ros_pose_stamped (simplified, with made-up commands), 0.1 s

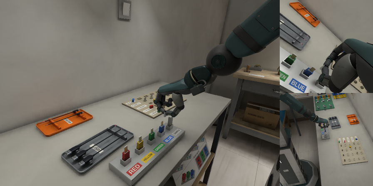R 36 -455 87, -1 -10 -100, -9 -99 10, 0, tips 17 37 106, 19 53 108, 7 44 65. Base. Camera 455 -243 328, -75 -57 -35, -62 78 5
pose: {position: {x: 0.0364, y: -0.4551, z: 0.0869}, orientation: {x: 0.998, y: -0.047, z: 0.000, w: 0.049}}
gripper: {position: 0.0000}
thumb: {thumb_x: 0.0174, thumb_y: 0.0368, thumb_z: 0.1055}
index: {index_x: 0.0194, index_y: 0.0526, index_z: 0.1075}
middle: {middle_x: 0.0067, middle_y: 0.0440, middle_z: 0.0651}
base: {forward: 0.0000, left: 0.0000, turn_left: 0.000}

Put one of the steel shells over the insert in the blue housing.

pose: {position: {x: 0.0357, y: -0.4551, z: 0.0870}, orientation: {x: 0.998, y: -0.047, z: 0.000, w: 0.049}}
gripper: {position: 0.0004}
thumb: {thumb_x: 0.0184, thumb_y: 0.0382, thumb_z: 0.1044}
index: {index_x: 0.0199, index_y: 0.0493, index_z: 0.1057}
middle: {middle_x: 0.0067, middle_y: 0.0440, middle_z: 0.0659}
base: {forward: 0.0104, left: 0.0000, turn_left: 0.002}
